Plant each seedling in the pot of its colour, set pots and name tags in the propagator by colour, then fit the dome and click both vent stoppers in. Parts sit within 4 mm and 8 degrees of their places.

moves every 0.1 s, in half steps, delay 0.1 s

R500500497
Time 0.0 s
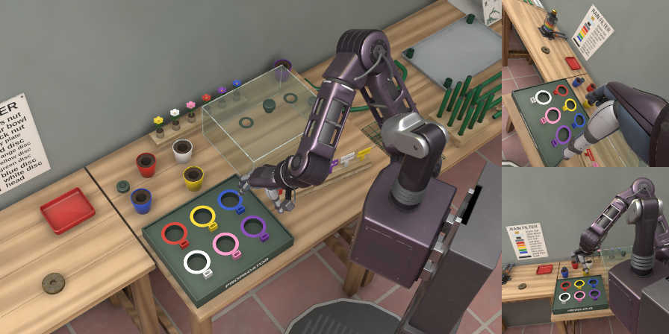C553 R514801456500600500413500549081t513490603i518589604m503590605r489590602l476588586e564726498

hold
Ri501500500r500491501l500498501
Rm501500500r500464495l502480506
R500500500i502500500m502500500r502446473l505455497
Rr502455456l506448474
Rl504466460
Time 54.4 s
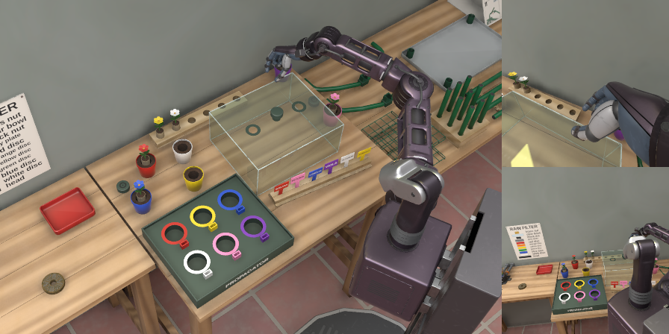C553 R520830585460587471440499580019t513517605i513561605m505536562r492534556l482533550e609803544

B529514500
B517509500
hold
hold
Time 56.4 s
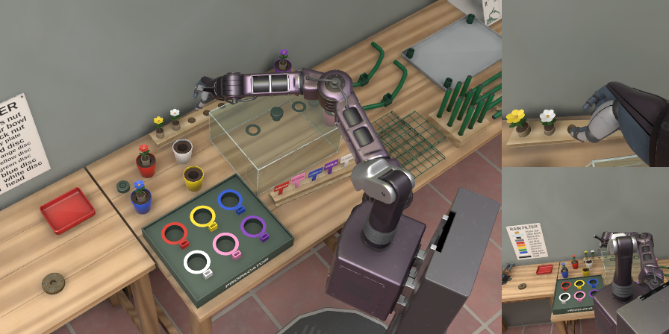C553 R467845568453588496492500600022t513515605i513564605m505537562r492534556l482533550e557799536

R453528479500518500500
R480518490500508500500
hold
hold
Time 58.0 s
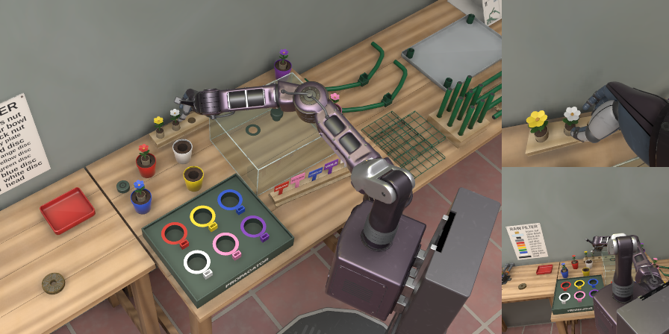C553 R460853566453588501501500600022t513515605i513564605m505537562r492534556l482533550e546803531

R483550499
R482538497
R490520497
hold
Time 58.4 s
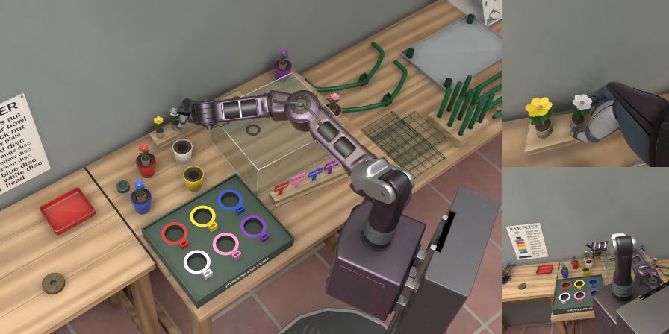C553 R457863566453588501501500600022t513515605i513564605m505537562r492534556l482533550e542809529

hold
hold
Rt500507500i500495500
hold
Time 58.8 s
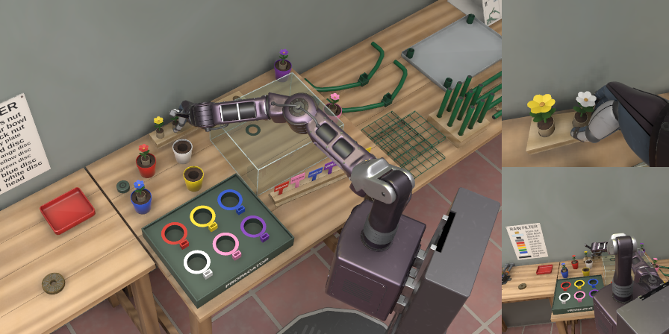C553 R457863566453588501502500600021t513516605i513563605m505537562r492534556l482533550e542809528

Ri500495500
Rt500506500i500495500
Rt500505500i500495500
Rt500505500i500495500
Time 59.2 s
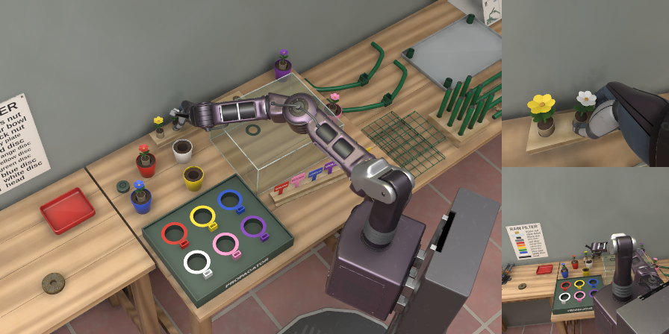C553 R457863566453588501502500600011t513524605i513557606m505537562r492534556l482533550e542809528

Rt500503499i500497499
Rt500505498i500496499m500500498r500500498l501500499
R500490497
R500472497t500506499i500494499m500500497r500500498l500500498
R501452496502498501500i501494499r500500498
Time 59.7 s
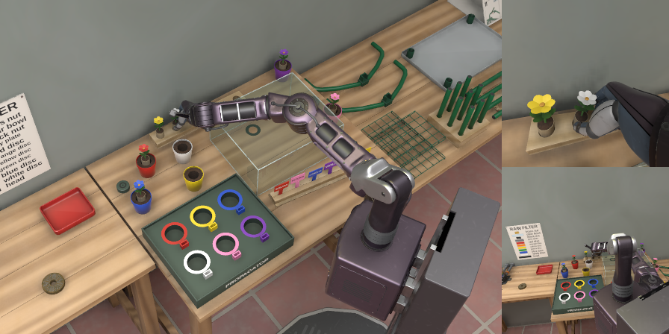C553 R457862566453588501502500600009t512525604i512557606m505537561r492534554l482533549e542808529

R503438492501496498500
R509432472501488498500
R516434439500472500500
R524446413500458500500
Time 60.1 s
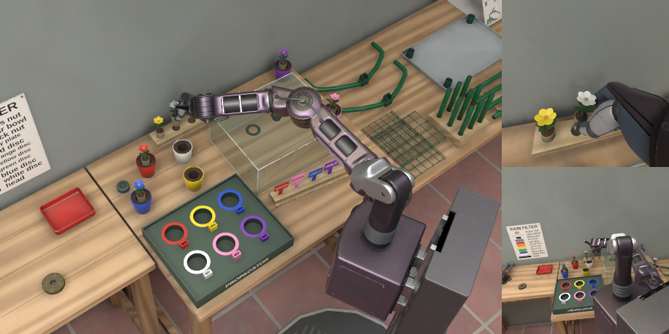C553 R457851563453588499496499600008t512525605i513556606m505537559r492534552l482533547e547800531

R528462398498450499500
R525484408500454497500
R517506432500468497500
R509516462498482499500
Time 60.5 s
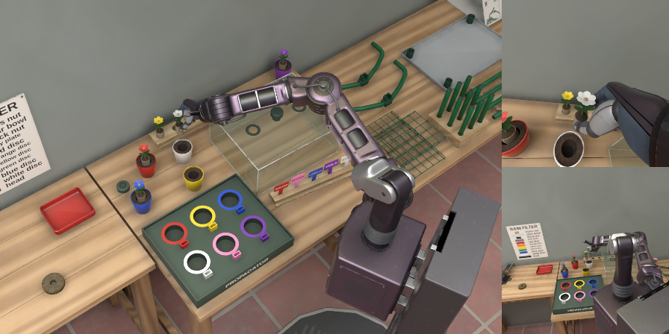C553 R462845546456589486468499595008t512525605i513556606m505537559r492534552l482533547e557796536

R503512482
hold
R502500497500498500500
hold
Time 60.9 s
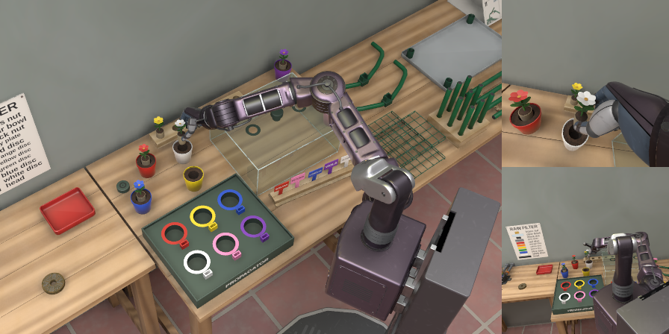C553 R463847543457589483463500593008t512525605i513555606m505537559r492534552l482533547e558797536

hold
R499514494497500500500t502505499m500500499r499501499l500501499
R501530493
R501544493497500500500
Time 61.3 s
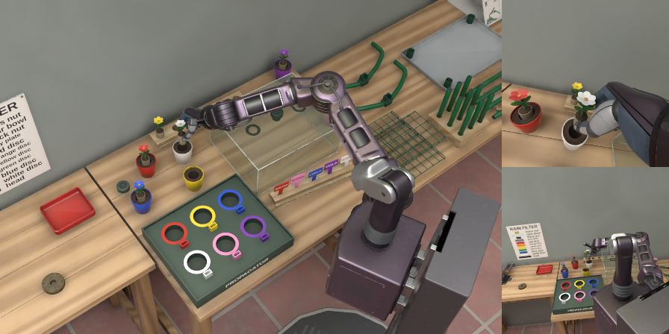C553 R463849542457588482462501593008t513526605i513555606m505537559r492534552l482533547e557798536

R501544496
R501538498
R501528498
hold
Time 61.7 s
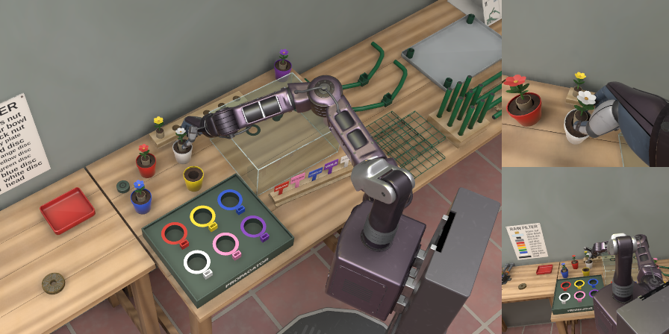C553 R463857542457588481462502593008t513526605i513555606m505537558r491535551l482534547e557802537

hold
R500500497
hold
hold
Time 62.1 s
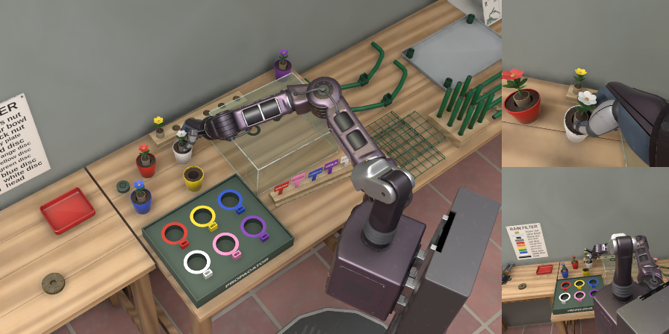C553 R463858542457588481462502593007t514526605i513555606m505537558r491535551l482534547e556802537

hold
Rt499503499i500497499
Rt500501500i500499500
Rt500499500i500501500
